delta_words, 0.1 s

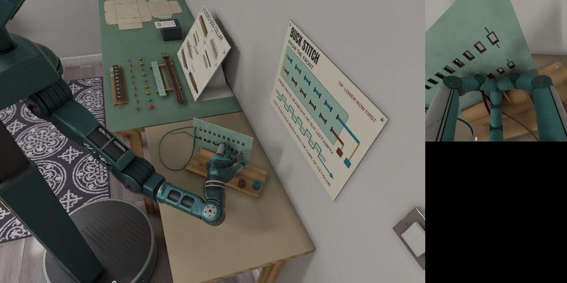R 95 766 647, 36 29 89, 30 86 -41, 2, tips 0 -8 138, 10 6 138, -7 4 138. Base. Camera 889, 3 74 67, 100 -4 0

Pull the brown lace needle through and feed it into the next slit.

R right 1 down 1 away 2 tipaway 0 close 2t500506499i500500499m506497498 B500500500
